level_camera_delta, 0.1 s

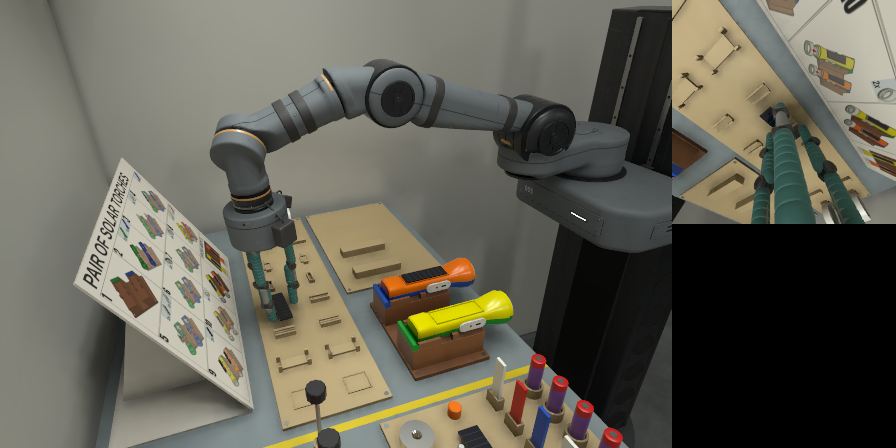R -136 495 629, 5 100 2, -93 6 -36, 48. Base. Camera 1324, -3 48 88, 100 6 0

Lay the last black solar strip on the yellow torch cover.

R500500500500500500483
